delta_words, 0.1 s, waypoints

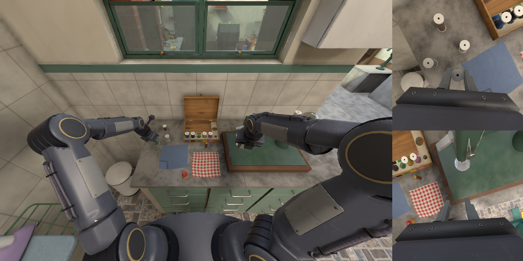R 237 530 391, 6 97 25, 97 0 -23, 35. L -260 655 540, 19 93 32, 86 0 -52, 28. Base. Camera 741, 0 73 69, 100 0 0

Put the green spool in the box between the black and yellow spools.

R right 0 L right 35 up 14 away 10 ccw 1 close 28 B500500499
